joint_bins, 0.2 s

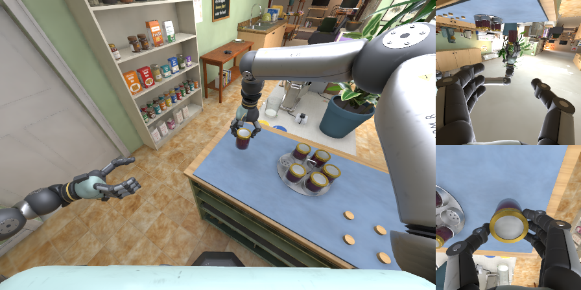R joints 114 12 -124 75 -69 30 82, 626 -115 1081, 0 -1 -100, 36 93 -1, 61, tips 0 -38 144, 23 33 146, 0 40 146, -23 32 146. L joints 79 105 -121 120 14 51 -30, 393 299 1115, 44 -90 -2, 90 44 1, 84, tips 0 51 145, 23 -49 146, 0 -50 146, -23 -50 146. Torso joints 817. Base. Camera 134 3 1542, 67 1 -74, 1 -100 0

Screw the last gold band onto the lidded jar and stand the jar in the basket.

140 124 126 143 135 133 71 92 128 128 128 128 128 128 128 128 128 128 128 128 128 125 128 130 129 124 128 171 128 128 128 128 128 128 128 128 128 128 128 128 128 128 128 128
